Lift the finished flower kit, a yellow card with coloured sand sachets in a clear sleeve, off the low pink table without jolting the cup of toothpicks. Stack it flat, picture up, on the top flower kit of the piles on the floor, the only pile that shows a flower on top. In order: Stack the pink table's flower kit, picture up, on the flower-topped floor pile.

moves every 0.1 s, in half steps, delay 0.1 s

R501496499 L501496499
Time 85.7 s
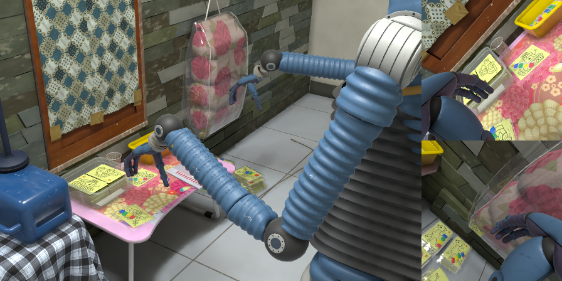C526 R539710758500600500417500556116t515473639i523611642m506611642r489611637e682662729 L453716616500600500583500444116t515527639i523389642m506389642r489388637e552702519

hold
Rr500488501
Rr499450491 L499498499
Ri501500500r500428464
R499496499r502438437
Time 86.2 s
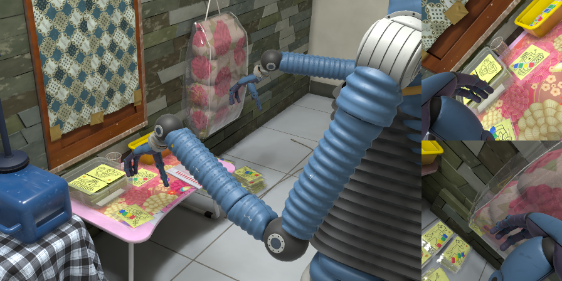C526 R540710758500600500417500556116t515473639i523611642m506611642r489576634e682662729 L452716616500600500583500444116t515527639i523389642m506389642r489388637e552702519

Rr502471445
hold
Rr501500491
hold
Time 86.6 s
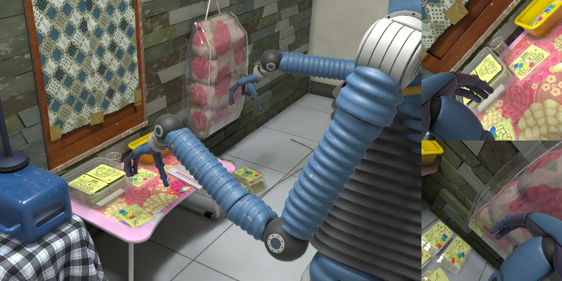C526 R539710758500600500417500556116t515473639i524611642m506611642r491531572e681662729 L452716616500600500583500444116t515527639i523389642m506389642r489388637e552702519

R494494489500498500500t500503501i500497500m500496500 L501488490
R483496472500494500500t500505502m500497500r500500499 L501476476
R470496450500488500500t500516505i499491501m500491500r500501497 L501462459
R459498433500482500500t500502501i499500500m500499500r500501500 L503450443
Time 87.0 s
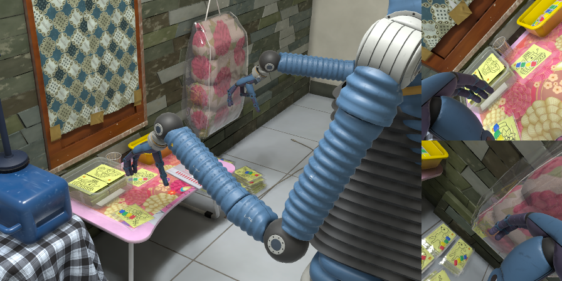C526 R537710754500600500415500553116t515477640i524608642m506608642r491531570e680663729 L453713613500600500583500444116t515527639i523389642m506389642r489388637e552702517

R451498419500480500500t500497499i500501500r500500501 L503440432
R446498412501480501500 L500436424
R442498408501478501500 L499438419
R442498408500476500500e442514484 L497442415
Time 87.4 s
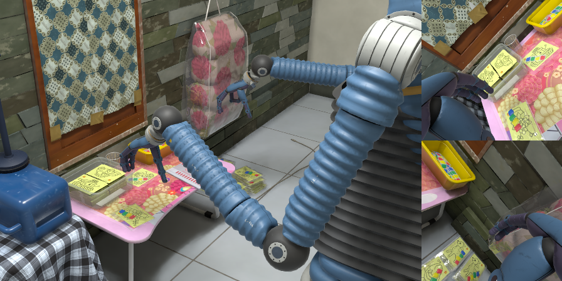C526 R526711736500600500408500540115t515477640i524607643m506607642r491532570e672667726 L453700598500600500583500444116t515527639i523389642m506389642r489388637e550700507

R444500407500476500500t500499500e441512486 L494444412
R444498409500478500500 L492448409
R444500409500478500500 L492456407
R444498409499478501500 L487458405
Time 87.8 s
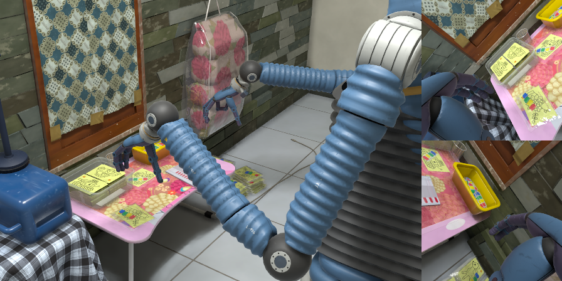C526 R513711716500600500403500523116t515476640i524607643m506607642r491532570e660670722 L451689579500600500583500444116t515527639i523389642m506389642r489388637e549697495

R444498409499478501500 L485464405
R444498409500478500500 L483470404
R444500409500478500500 L482474402e507484451
R444500409499478501500 L480480404
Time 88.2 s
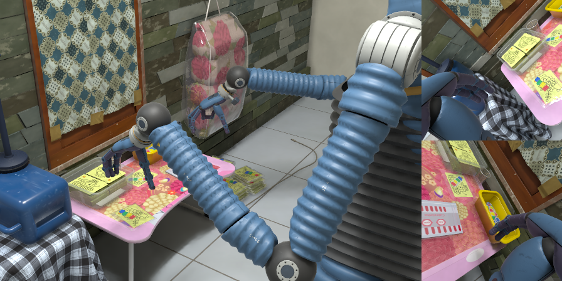C526 R500712697500600500400500507116t515476640i524607643m506607642r491532570e646673716 L448683558500600500583500444116t515527639i523389642m506389642r489388637e549693481

R444500409499476501500e431502470 L479486408
R445502411500476500500e429498469 L480490415
R445502411500478500500e431500465 L483492432
R445504411499478501500 L487494450
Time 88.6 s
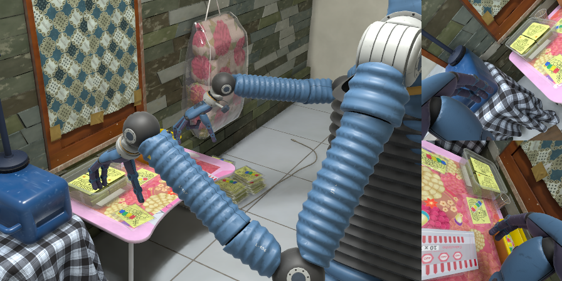C526 R488713677500600500401500489116t515476640i524607643m506607642r491532570e631674710 L443681538500600500583500444116t515527639i523389642m506389642r489388637e551689471

R445504411499478501500 L493496470
R444502409500478503500 L499496487
R444504409501478501500
R445506411500478500500
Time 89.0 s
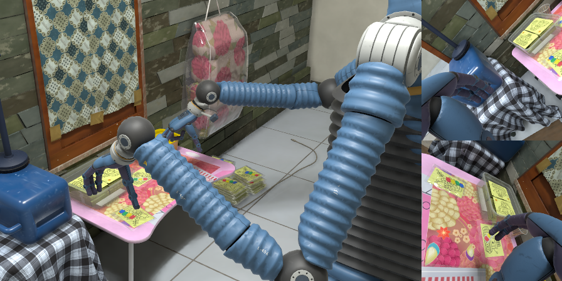C526 R475715657500600500404500472116t515476640i524607643m506607642r491532570e616674701 L441681533500600500583500444116t515527639i523389642m506389642r489388637e552688467

R445506411499478501500
R445508411499478501500
R445508411499478501500e427480443
R445510411500478500500
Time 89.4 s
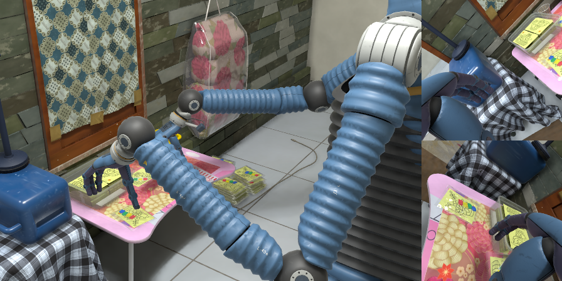C526 R463717638500600500410500457116t515476640i524607643m506607642r491532570e601671690 L441681533500600500583500444116t515527639i523389642m506389642r489388637e552688467

R444508412501478501500
R446512409500476503500e428474428
R449512415499478501500e425456445
R452510424499482501500e425440456
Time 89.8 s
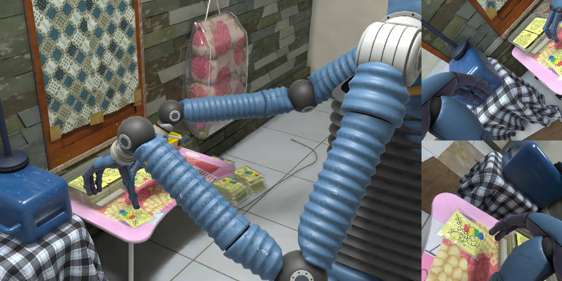C526 R450721618500600500419500442116t515476640i524607643m506607642r491532570e585666676 L441681533500600500583500444116t515527639i523389642m506389642r489388637e552687467

R462506439499484501500e435442463
R472502455499488501500e451454467
R484502473499494501500e469474475
hold
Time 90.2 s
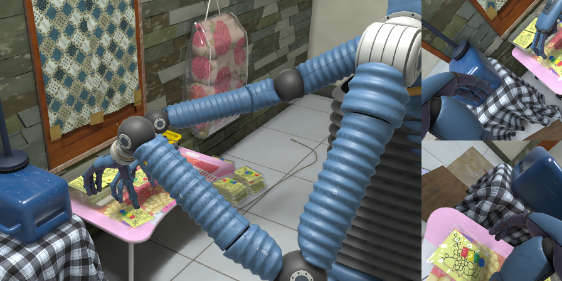C526 R442723606500600500425500433116t515476640i524607643m506607642r491532570e571654669 L441681533500600500583500444116t515527639i523389642m506389642r489388637e552688467

hold
hold
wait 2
L503494500
R501492501 L503492500
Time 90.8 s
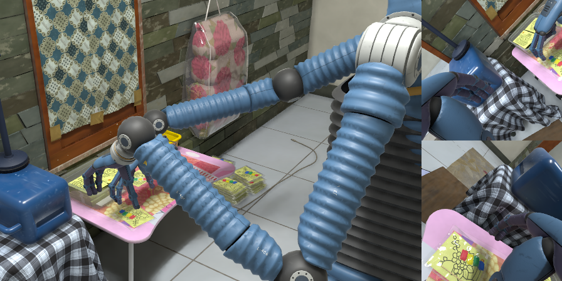C526 R442723605500600499426499433116t515476640i524607643m506607642r491532570e570653668 L441681533500600500583500444116t515527639i523389642m506389642r489388637e552688467

hold
R503492500 L501494501
hold
hold
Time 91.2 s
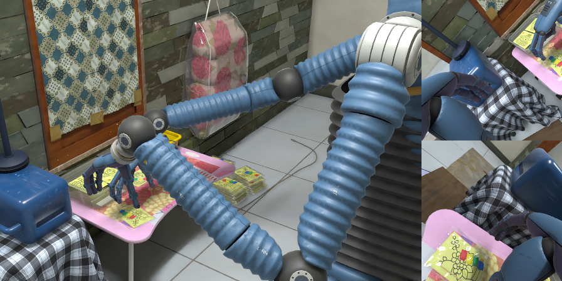C526 R442722605500600499426499433116t515476640i524607643m506607642r491532570e570653669 L441680533500600500583500444116t515527639i523389642m506389642r489388637e552687467

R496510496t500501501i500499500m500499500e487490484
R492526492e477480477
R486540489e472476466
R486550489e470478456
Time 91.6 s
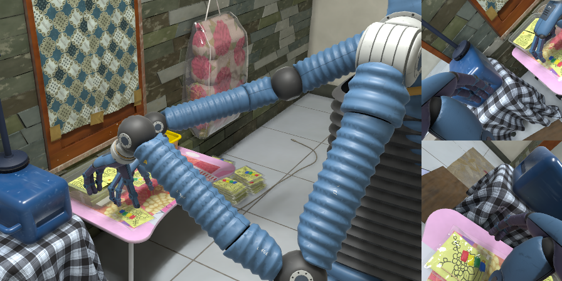C526 R441726604500600499426499433115t515477640i524606643m506606642r491532570e568651667 L441680533500600500583500444116t515527639i523389642m506389642r489388637e552687467

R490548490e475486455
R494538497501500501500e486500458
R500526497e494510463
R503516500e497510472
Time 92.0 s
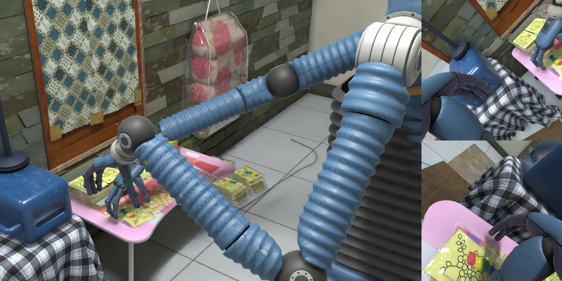C526 R438736603500600500426500433114t515477640i524606643m506606642r491532570e564647661 L441680533500600500583500444116t515527639i523389642m506389642r489388637e552687467

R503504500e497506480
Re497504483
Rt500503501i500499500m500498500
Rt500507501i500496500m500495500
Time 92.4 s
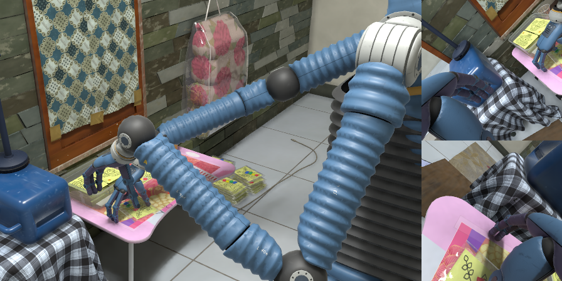C526 R438739603500600500426500433114t515477640i524606643m506606642r491532570e564648659 L442680533500600500583500444116t515527639i523389642m506389642r489388637e552687467

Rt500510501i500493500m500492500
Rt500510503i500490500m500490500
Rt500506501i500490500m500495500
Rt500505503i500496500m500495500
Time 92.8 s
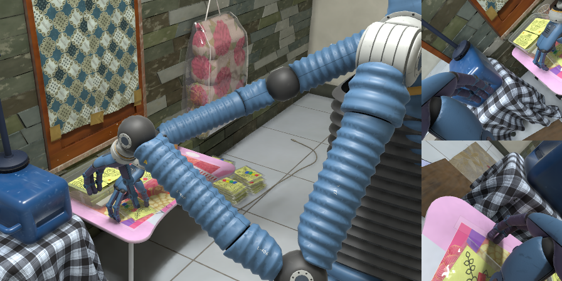C526 R438739603500600500426500433098t515483642i524597642m506596642r491532570e564648659 L442680533500600500583500444116t515527639i523389642m506389642r489388637e552687467

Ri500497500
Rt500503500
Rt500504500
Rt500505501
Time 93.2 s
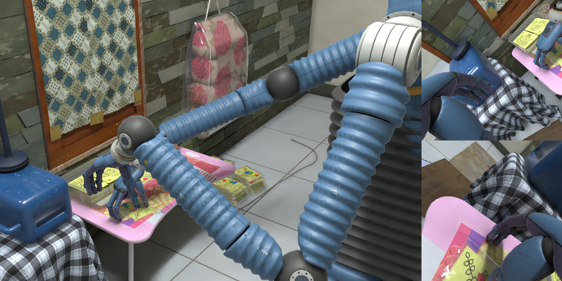C526 R438739603500600501426500433094t514484642i524593642m506593642r491532570e564648658 L442680533500600500583500444116t515527639i523389642m506389642r489388637e552687467

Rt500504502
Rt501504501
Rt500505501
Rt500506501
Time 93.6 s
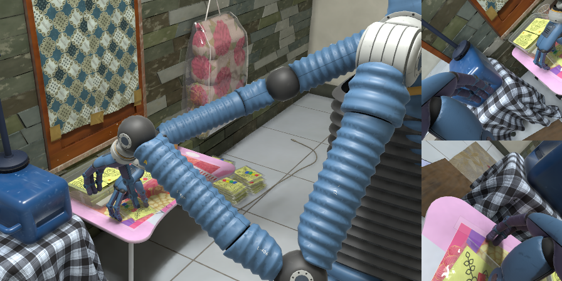C526 R438739603500600501426500433094t515484642i524592642m506593642r491532570e564648658 L442680533500600500583500444116t515527639i523389642m506389642r489388637e552687467

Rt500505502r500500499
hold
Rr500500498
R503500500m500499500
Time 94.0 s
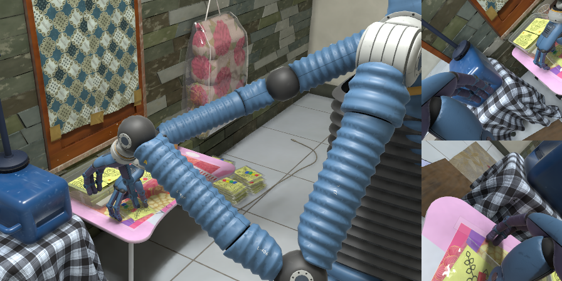C526 R438739603500600501426500433092t514486643i524592642m506593642r491532570e564648658 L442680533500600500583500444116t515527639i523389642m506389642r489388637e552687467

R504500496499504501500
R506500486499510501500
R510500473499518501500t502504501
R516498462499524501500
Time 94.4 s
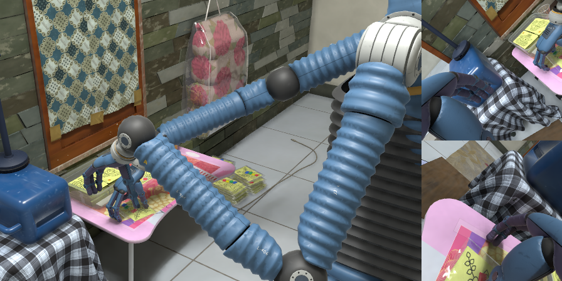C526 R439739601500600501422501437092t513485643i524592642m506592642r491532568e564648659 L442680533500600500583500444116t515527639i523389642m506389642r489388637e552687467

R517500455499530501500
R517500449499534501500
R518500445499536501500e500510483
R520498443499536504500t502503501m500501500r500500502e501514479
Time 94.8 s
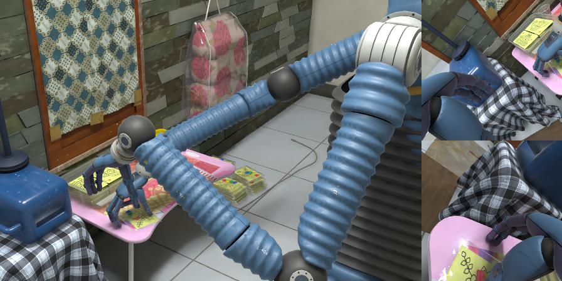C526 R442739591501600501410501456092t513486643i524592642m506592642r491532568e564649659 L442680533500600500583500444116t515527639i523389642m506389642r489388637e552687467

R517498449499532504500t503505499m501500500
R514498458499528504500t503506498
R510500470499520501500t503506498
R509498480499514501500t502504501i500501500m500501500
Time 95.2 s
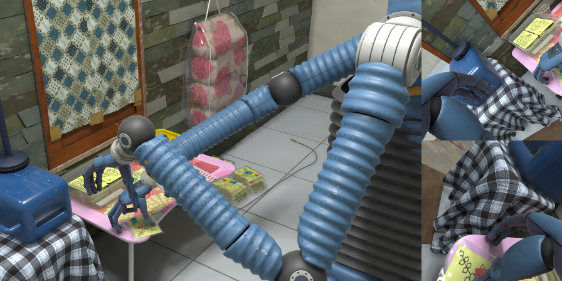C526 R445739581500600500403500477089t514489641i524592642m507592642r491531570e565651655 L441680533500600500583500444116t515527639i523389642m506389642r489388637e552687467

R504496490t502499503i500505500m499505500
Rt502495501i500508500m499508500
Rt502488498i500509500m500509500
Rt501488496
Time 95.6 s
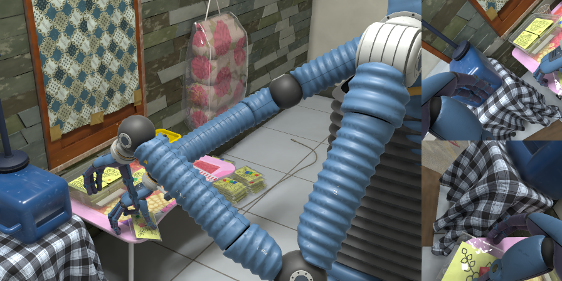C526 R445739579500600500402500481098t516486642i524599643m506599642r491532570e566653654 L442680533500600500583500444116t515527639i523389642m506389642r489388637e552687467

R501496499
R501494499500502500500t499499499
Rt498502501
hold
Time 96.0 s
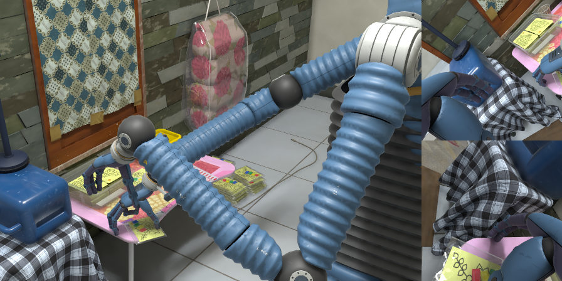C526 R445739579500600500402500482110t516478639i524603643m506603642r491532570e566653653 L441680533500600500583500444116t515527639i523389642m506389642r489388637e552687467

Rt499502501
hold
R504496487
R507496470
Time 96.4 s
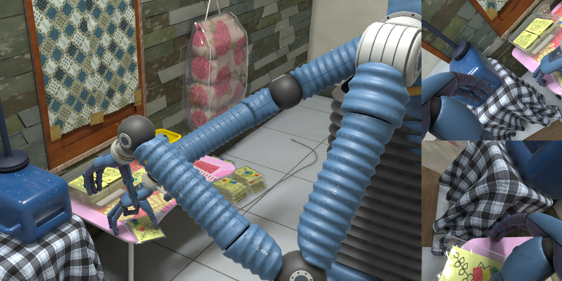C526 R445739579500600500402500482108t515480641i524603643m506603642r491532570e566653653 L441680533500600500583500444116t515527639i523389642m506389642r489388637e552687467

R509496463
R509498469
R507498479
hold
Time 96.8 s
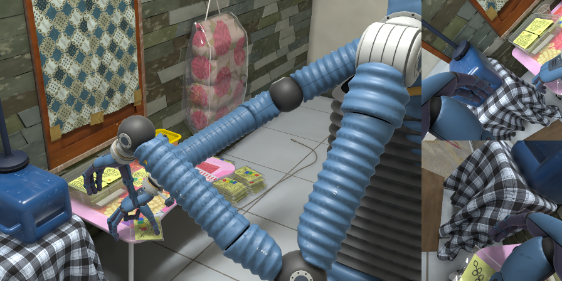C526 R447739572500600500402500482108t515480641i524603643m506603642r491532570e565654649 L441680533500600500583500444116t515527639i523389642m506389642r489388637e552687467

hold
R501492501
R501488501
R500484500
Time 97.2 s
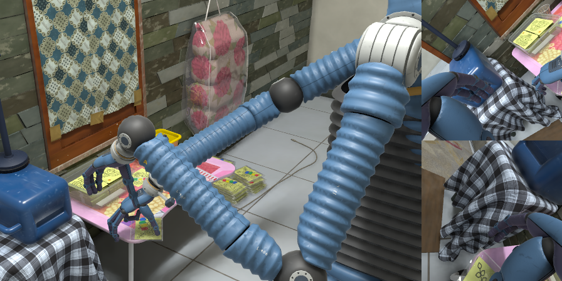C526 R447739571500600500402500482108t515480641i524603643m506603642r491532570e565654649 L441680533500600500583500444116t515527639i523389642m506389642r489388637e552687467

R501478499t500499500m500501500e493490501
R504470501500502500500
R507466510500504500500t500499500i500502500m500501500
R516470524500506500500m500501500
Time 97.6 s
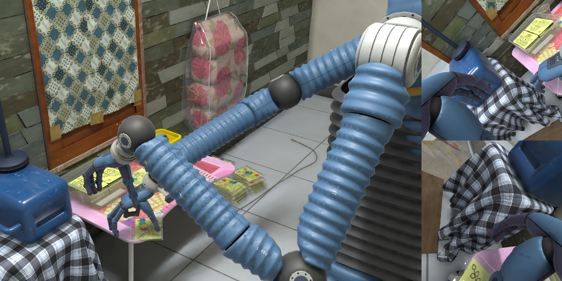C526 R447734572500600500402500483109t515479641i524603643m507604642r491532570e564652651 L441680533500600500583500444116t515527639i523389642m506389642r489388637e552688467

R524478541500508500500t500499500m500502500
R530488547500508500500i500501500
R530494550500508500500t500499500i500501500e520506545
R525496540500506500500m500501500
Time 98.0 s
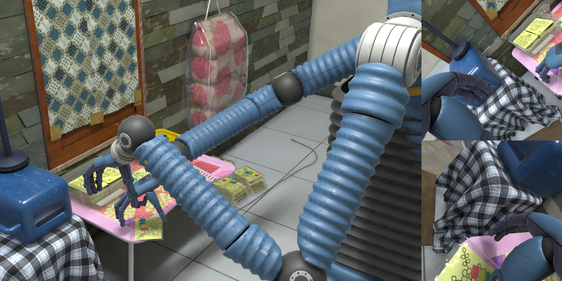C526 R452731580499600500401499488112t515478641i524605643m507605642r491532570e568654661 L442680533500600500583500444116t515527639i523389642m506389642r489388637e552688467

R518496530500506500500
R511498514
hold
hold
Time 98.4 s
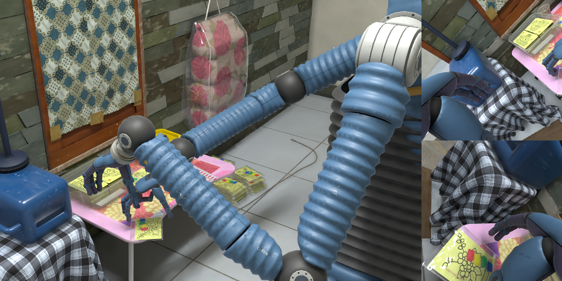C526 R455731585499600500400499492113t515478640i524605643m507606642r491532570e571655668 L442680533500600500583500444116t515527639i523389642m506389642r489388637e552687467

hold
R494512494500498503500
R487528490500496506500
R492532492
R496528496500500503500
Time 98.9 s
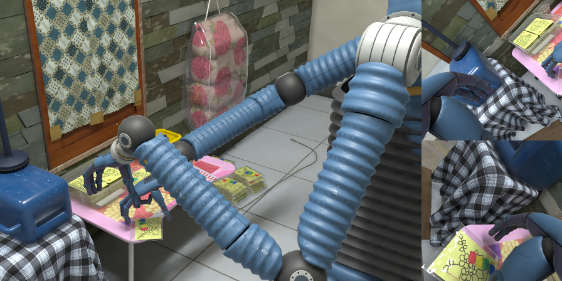C526 R453734584498600500401498490113t515478640i524605643m507606642r491532570e571656665 L442680533500600500583500444116t515527639i523389642m506389642r489388637e552687467

R500520497
R501512499e497502489
hold
hold
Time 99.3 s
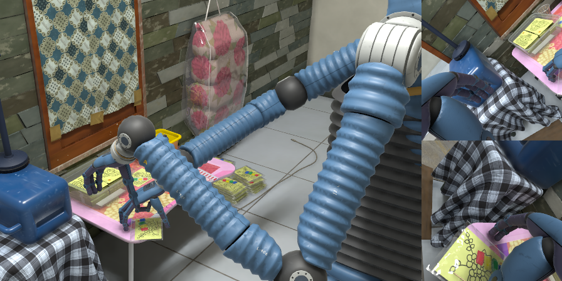C526 R453740584496600500401497490113t515478640i524605643m507606642r491532570e571658662 L442680533500600500583500444116t515527639i523389642m506389642r489388637e552687467

hold
Rt500505501i500498500m500497500
Rt500508501i500494500m500493500
Rt500509503i500491500m500490500
Rt500505502i500490500m500490500
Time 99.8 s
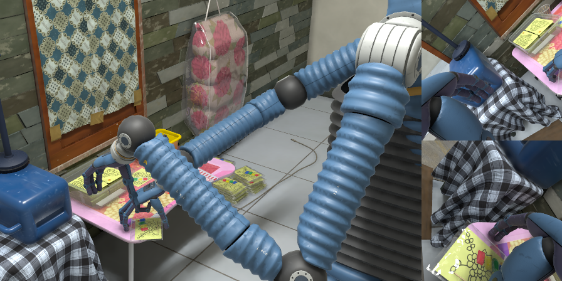C526 R453740584496600500401496490106t515482642i524603643m507603642r491532570e571657663 L441680533500600500583500444116t515527639i523389642m506389642r489388637e552687467

Rt500502499i500496500m500495500
Rt500496499i500501500m499500500
Rm500501500r500500499
Rt500499500i500496500m500496500
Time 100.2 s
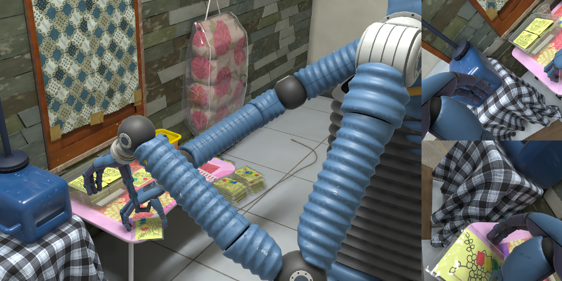C526 R453740584496600500401496490097t515484642i524596643m506596642r491532570e571657663 L441680533500600500583500444116t515527639i523389642m506389642r489388637e552687467

Rt500504500r500500498
hold
Rt500499500i500501500m500499500r500500501
Rr500500501
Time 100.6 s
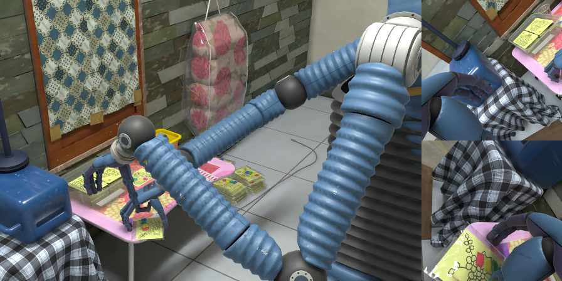C526 R453740584496600500401496490095t515483642i524594643m506593642r491532568e571657663 L442680533500600500583500444116t515527639i523389642m506389642r489388637e552687467

hold
R497498497500498500500t500504500i500496500m500496500r500500499
R493496493499496501500
R487496487499496501500
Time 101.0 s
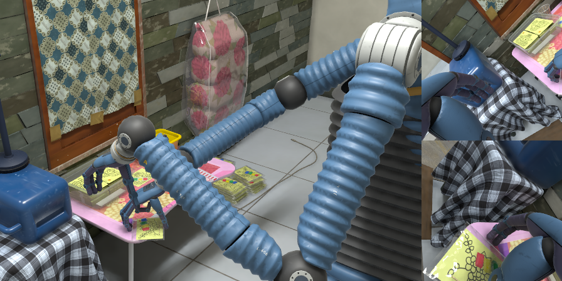C526 R452740583496600500401496490096t515482642i524594643m506593642r491532569e571657662 L442680533500600500583500444116t515527639i523389642m506389642r489388637e552687467

R480496480500494500500
R476496476500492500500t500504501
R477496477500492500500
R482496484500494500500
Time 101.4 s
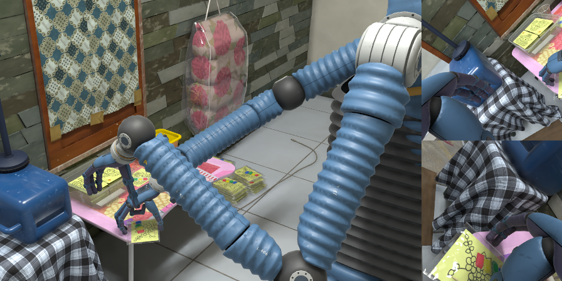C526 R448740579496600499401496485095t515482641i524592643m506592642r491531569e568656657 L441680533500600500583500444116t515527639i523389642m506389642r489388637e552687467

R486496486500496500500
R493496493t500502501i500499500m500499500
R499496496500498500500t500501500i500499500m500500501
Rt500499500i500501500m500501500
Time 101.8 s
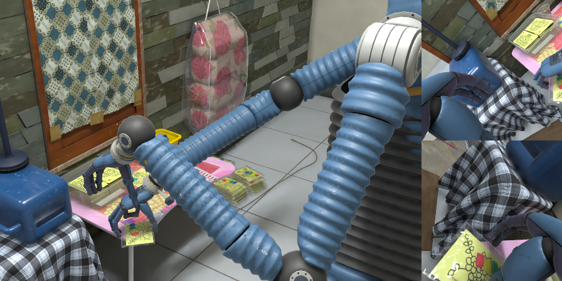C526 R445740577496600500402496482095t515482641i524592642m506591642r491531569e566654652 L441680533500600500583500444116t515527639i523389642m506389642r489388637e552687467

hold
Rt500499500i500502500m500502500
Rt500499500i500502500m500502500
Rt500496499i500506500m500506500
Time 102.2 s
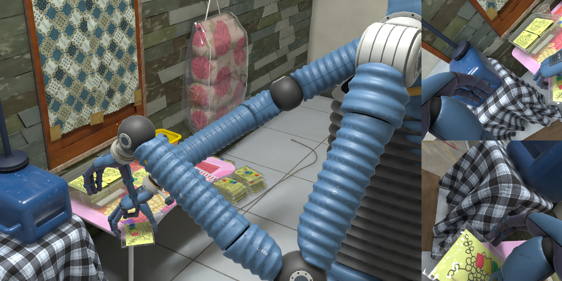C526 R445740576496600500402496481097t514480641i524593643m506592642r491531569e566654652 L442680533500600500583500444116t515527639i523389642m506389642r489388637e552687467

Rt500495499i500510500m500514500r500500501
Rt501497500m500515500
Rt501501501m500512499
Rm500502499r500500501
